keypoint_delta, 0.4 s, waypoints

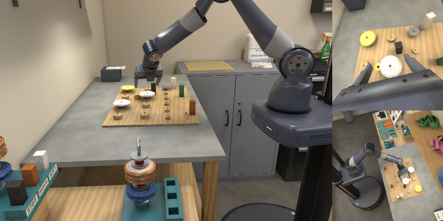R -97 320 1197, -18 77 62, 96 0 29, 92. Base. Camera 1302, -1 36 93, 100 2 0

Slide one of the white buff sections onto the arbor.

R500502501499499500499500501 B500500500
